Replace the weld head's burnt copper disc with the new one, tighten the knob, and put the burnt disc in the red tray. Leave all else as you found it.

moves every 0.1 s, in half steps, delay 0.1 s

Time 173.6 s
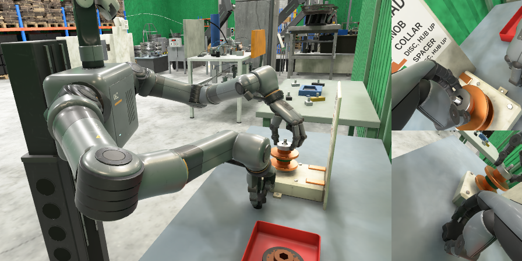C521 R538623426500600500550500587038t516519623i526573625m506573624r487540561e463559345 L567593459500600500427500569038t518483624i526428625m506429624r486457556e497573544

Rt505538487r500501497 Lt503461488
hold
hold
R503500501r500501499
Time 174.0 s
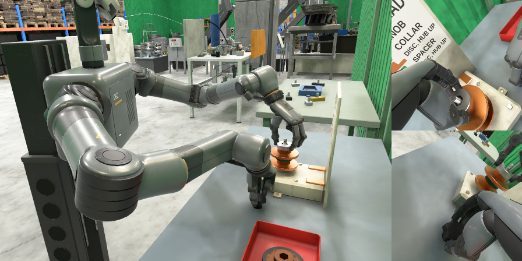C521 R538623426500600500550500587038t516519623i526573625m506573624r487541558e463559345 L567593459500600500427500569038t517483624i526428625m506429624r486457556e497573544

hold
hold
hold
hold
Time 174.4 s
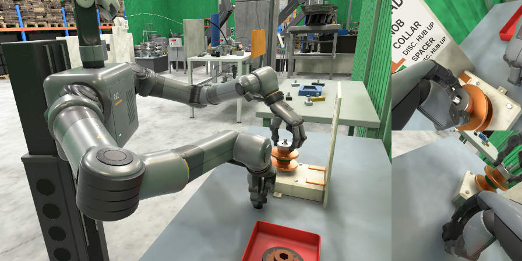C521 R538623426500600500550500586038t516519623i526573625m506573624r487542557e464559345 L567594459500600500427500569038t517484624i526428625m506430624r486457556e497574544

R500486500 Lt502479496i499511498m500510497
R500472500 Lt500501500i500501500m500501500
R502462504 Li500499500m500499500
R504456507 Lt500501500i500498500m500499500
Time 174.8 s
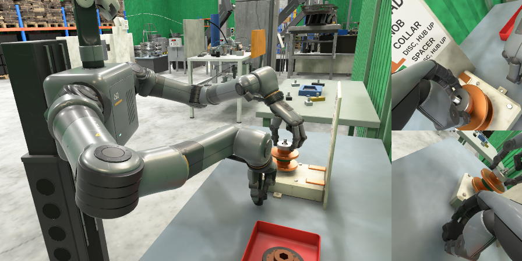C521 R539618426500600500550500586038t516519623i526573625m506573624r487542557e464557344 L567594459500600500427500569042t517486624i526427625m506428624r486457556e497574544

R508448512 Lt500501500i500498500m500498500
R513444518500498500500 Lt500502500i500498500m500498500
R519446524 Lt500505499i501492499m500491500r500501504
R523446529500498500500 L500496500t500508500i501488500m500484500r500501505
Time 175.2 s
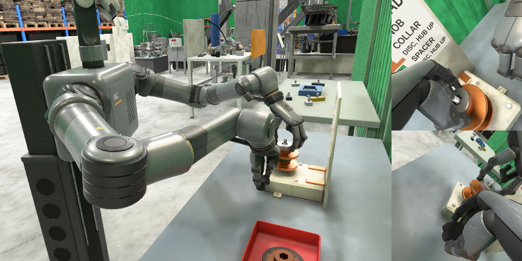C521 R541607429500600500550500587038t516519623i526573625m506573624r487542557e466555345 L567594459500600500427500569046t517487624i526424625m506426624r486457556e497574544

R525448532500496500500e534482523 L500478500t500509500i501487500m500484500r500500506
R528450533 L501454502m500491500r500501505
R528450533500498500500 L507434519t500503500r500501505
R529452535500496500500 L515426539r500502504
